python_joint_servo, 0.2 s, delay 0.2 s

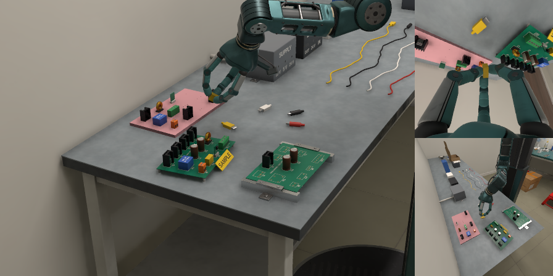R joints -30 -5 105 -37 -96 -44, 425 104 102, 52 16 -84, 11 96 25, 11, tips 0 -9 152, 15 8 154, -13 7 152. Torso joints 811. Base. Camera -13 1522 763, 27 -84 -47, -96 -29 -4
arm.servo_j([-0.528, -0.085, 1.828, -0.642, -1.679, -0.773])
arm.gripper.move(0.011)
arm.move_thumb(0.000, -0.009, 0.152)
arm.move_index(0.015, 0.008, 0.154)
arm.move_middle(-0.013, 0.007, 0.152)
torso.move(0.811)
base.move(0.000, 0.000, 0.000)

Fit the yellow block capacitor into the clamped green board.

arm.servo_j([-0.631, -0.148, 1.941, -0.056, -1.849, -0.060])
arm.gripper.move(0.000)
arm.move_thumb(0.000, 0.000, 0.147)
arm.move_index(0.007, 0.004, 0.150)
arm.move_middle(-0.007, 0.004, 0.150)
